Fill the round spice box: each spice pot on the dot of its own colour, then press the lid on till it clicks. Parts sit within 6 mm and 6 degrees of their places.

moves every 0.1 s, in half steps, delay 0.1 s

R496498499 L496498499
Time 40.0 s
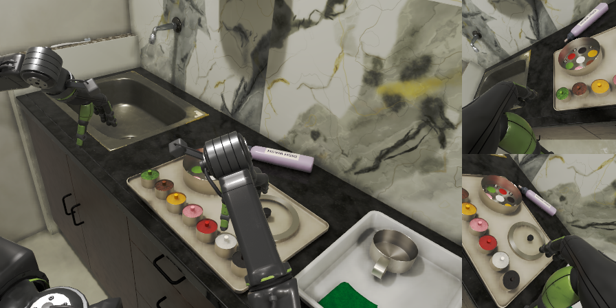C534 R512637404500600499539501592096t515488623i521606624m504606625r487607622l472604602e525631323 L426625454500600500462500408096t515512623i521394624m504394625r487393622l472396602e344599444

Lm500502500
Li498500500m500519499r500511501l500502501
R498496498 Li496500500m500544485r500542494l502524507
Li495500500m501555462r502563467l506554496
Lm502540457r503550448l507561468
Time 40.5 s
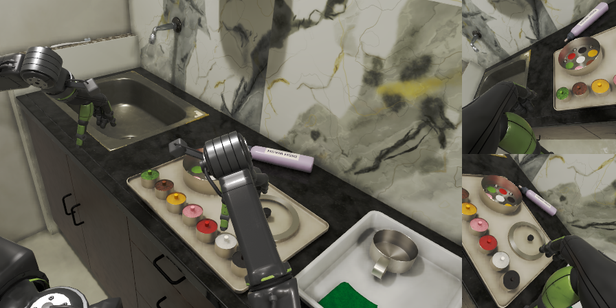C534 R512637404500600499539501592096t515488623i521606624m504606625r487607622l472604602e525631323 L426625454500600500462500408086t515512623i518395624m504429617r487424620l473412608e344599444

Li498500500m502517470l505538455
Lm501504488l501511465
Lm500501494l500500486
Lm500500495r500499495l501500495
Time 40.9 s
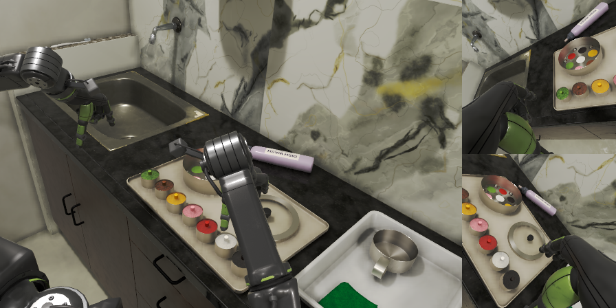C534 R512637404500600499539501592096t515488623i521606624m504606625r487607622l472604602e525631323 L426625454500600500462500408072t515512623i515395624m506456579r490461571l478462564e344599444

L498498498l501499497 B504499495
Lr500500498l501500499 B514497482
R500500502 Lr500500499l500499499 B526493465
B538489450
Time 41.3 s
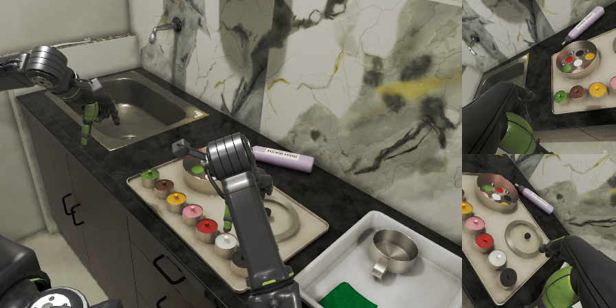C534 R515636401500600500542500591096t515488623i521606624m504606625r487607622l472604602e526631322 L432624455501600501458501409072t515512623i515394624m506456574r490460567l479462561e348599447

B546486440
B550485435
B548486436
B543487441
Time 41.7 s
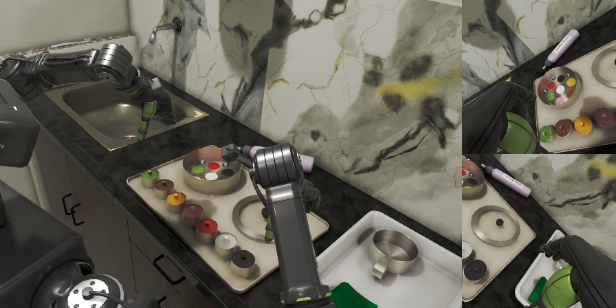C534 R539637395500600499558501581096t515488623i521606624m504606625r487607622l472604602e533631314 L467625463500600500442500418072t515512623i515394624m506456574r490460566l479461560e379599468

B535489452
B524493468
B511497485
hold
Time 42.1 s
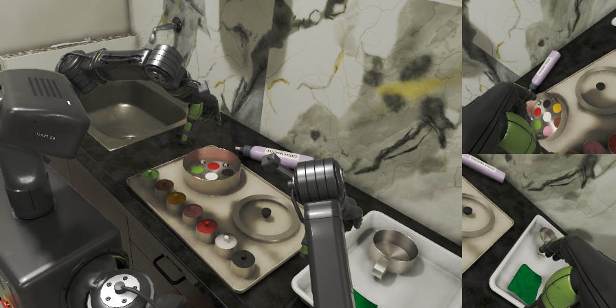C534 R554637386499600499568501573096t515488623i521606624m504606625r487607622l472604602e538631305 L491625463500600500432500426072t515512623i515394624m506456574r490460566l479461560e408599481

hold
hold
hold
hold
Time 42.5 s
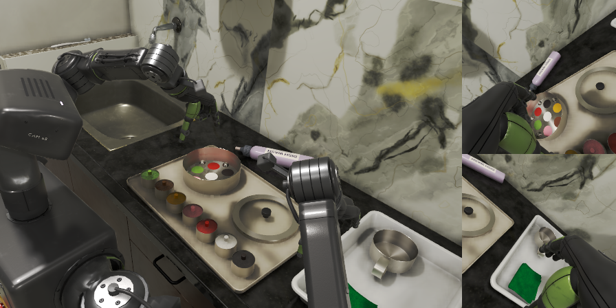C534 R552636386500600500568500573096t515488623i521606624m504606625r487607622l472604602e538631305 L489624462501600500432501426072t515512623i515394624m506456574r490460566l479461560e409599482

hold
hold
hold
hold
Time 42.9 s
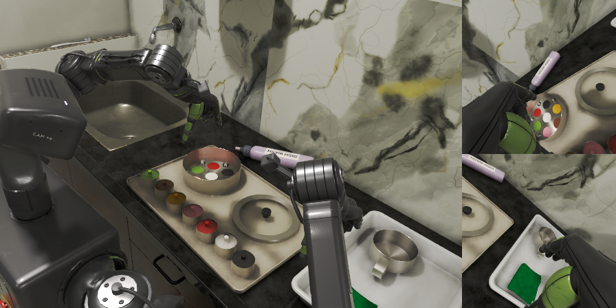C534 R553637386499600499568501573096t515488623i521606624m504606625r487607622l472604602e538631305 L490625463500600500432500426072t515512623i515394624m506456574r490460566l479461560e410599482

L491502505t500497501i500503501
L484506510500502500500t500488501i500511501
L475512517500504500500i500511501
L467516521500504500500t500488500i500513500
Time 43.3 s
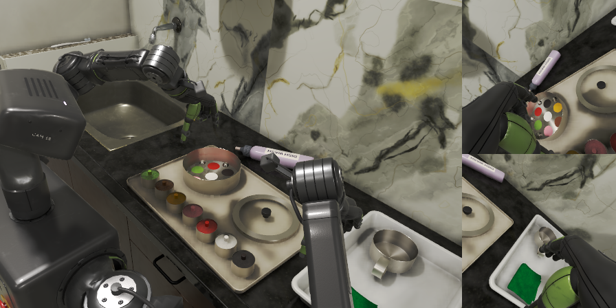C534 R553637386500600499568501573096t515488623i521606624m504606625r487607622l472604602e538631305 L488626464500600500432500427060t515504625i515403625m506456574r490460566l479461560e408600483

L458522528500506500500t500489500i500513500
L453526532500506500500t500487500i500513500
L451528531500506500500t500487500i500513500
L453528532500506500500t500489500i500512500
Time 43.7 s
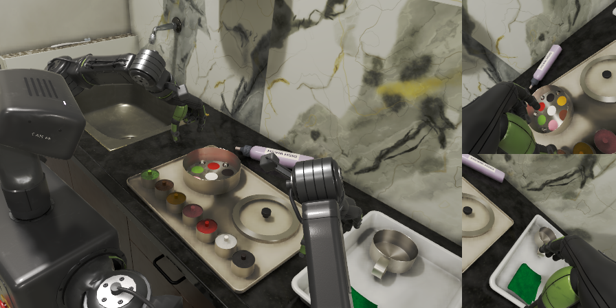C534 R553637386500600499568501573096t515488623i521606624m504606625r487607622l472604602e538631305 L480631470500600500429500430037t515490624i515419625m506456574r490460566l479461560e398605487

L453528532500508500500t500490500i500512500
L453530532498508500500t500491500i500510500
L453532532498506500500t500491500i500504500e436528507
L455532530500506500500t500498499i500503499
